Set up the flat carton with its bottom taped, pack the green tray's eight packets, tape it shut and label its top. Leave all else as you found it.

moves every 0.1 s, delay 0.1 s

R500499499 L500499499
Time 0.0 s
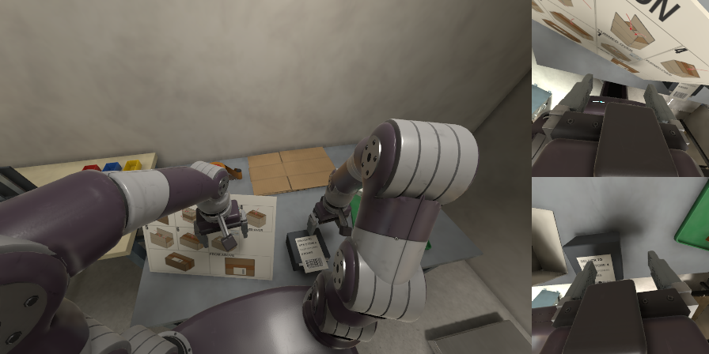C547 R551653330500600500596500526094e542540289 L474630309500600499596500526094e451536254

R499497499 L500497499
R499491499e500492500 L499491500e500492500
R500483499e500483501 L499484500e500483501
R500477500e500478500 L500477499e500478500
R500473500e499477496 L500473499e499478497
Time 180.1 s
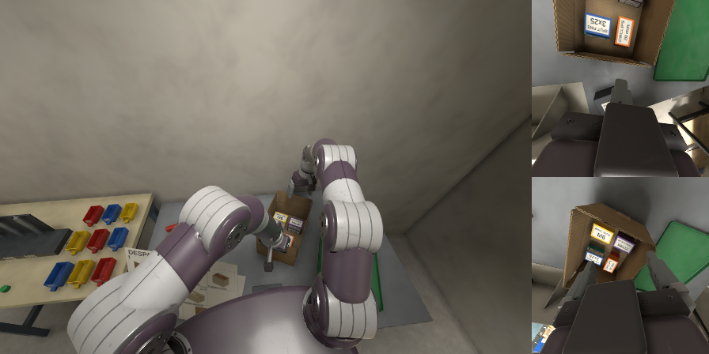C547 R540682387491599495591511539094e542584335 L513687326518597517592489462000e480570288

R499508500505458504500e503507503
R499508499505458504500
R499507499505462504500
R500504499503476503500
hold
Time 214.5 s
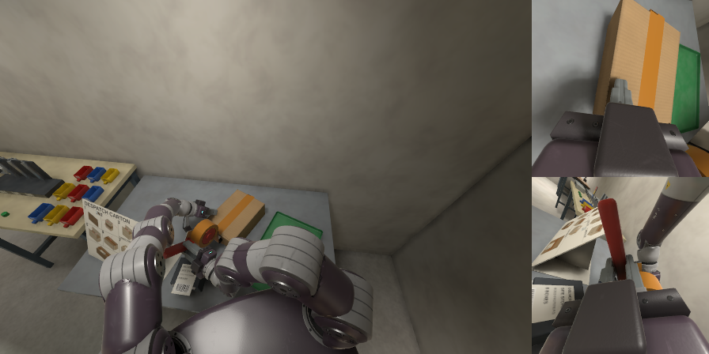C547 R423684329417500556536424553021e487617290 L439714386558573536577465447000e423630313

R504510504501501500500
R511495515493501505500
R517480526485501510500
R518477527485501511500
R516482522488501510500
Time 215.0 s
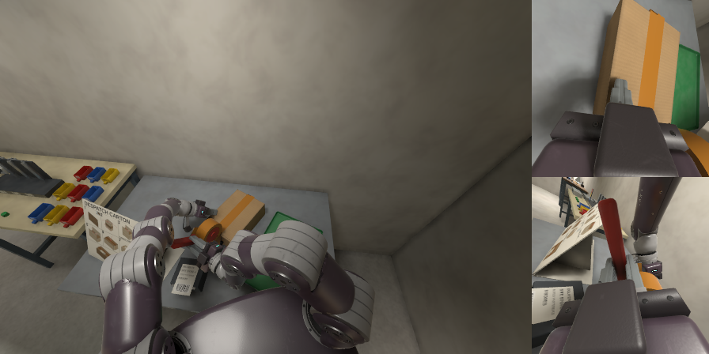C547 R428683336417502556544439566021e489617294 L439715385558573536577465447000e423630313

R513487519491501508500
R507491512495501505500
R491498488506501497500
R478502465516501490500
R487490463513500492500
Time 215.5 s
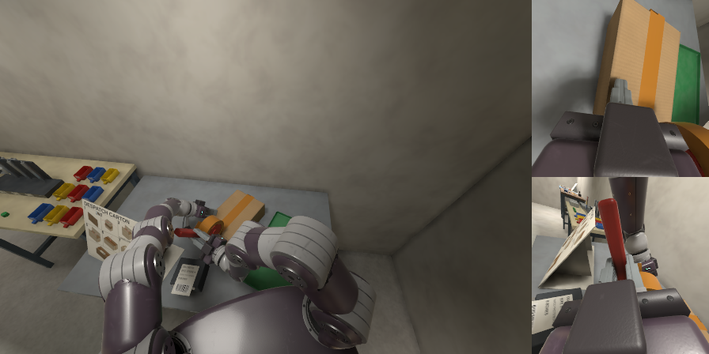C547 R429679337418501557548445569021e492612297 L439715385558573536577465447000e422630313

R506472475
R526458492498499502500
R540454505495499505500
R552460519495499506500
R559470529496500505500
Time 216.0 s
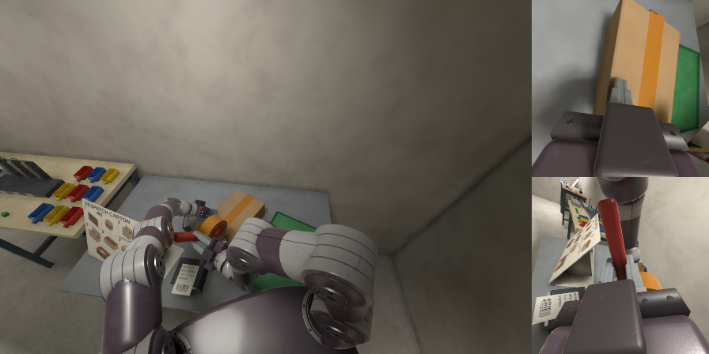C547 R439662330418502557546444569021e496596290 L439714386558573536577465447000e423630313

R558482538498500503500
R551492541500501502500
R532497527
R512498510
Re493496513
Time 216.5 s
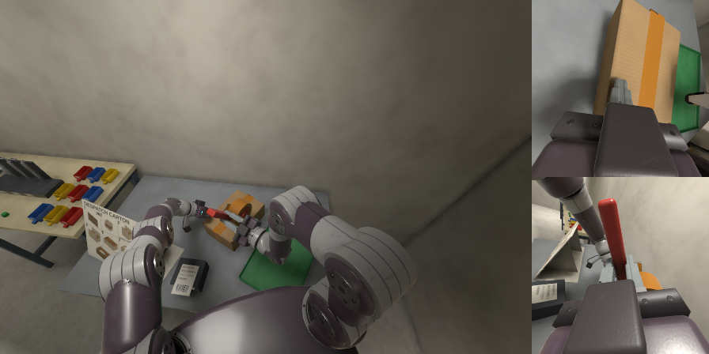C547 R463656345418501557549449571021e515589304 L438714385558573536577465447000e422630312

Re493497513
hold
hold
hold
hold
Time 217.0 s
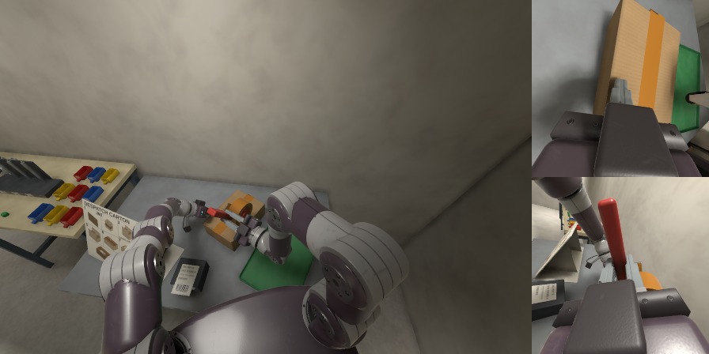C547 R463656346418501557549449571021e515588307 L439714385558573536577465447000e422630313

hold
R500500501
hold
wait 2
Re496498509
Re489497517
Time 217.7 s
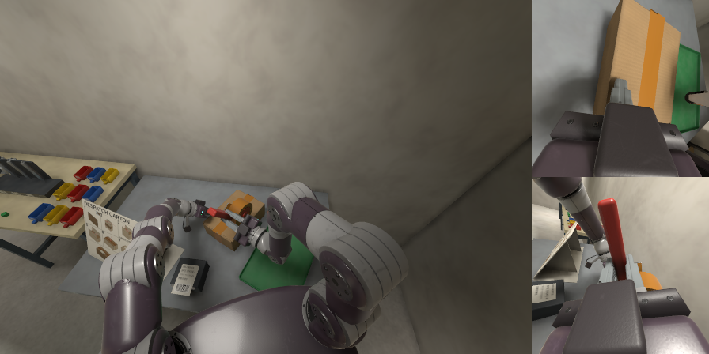C547 R464656346418500557549449571021e515588307 L439714385558573536577465447000e422630313

Re485498523
R499499501
Re485499526
R500499500502500499500
Re483498527
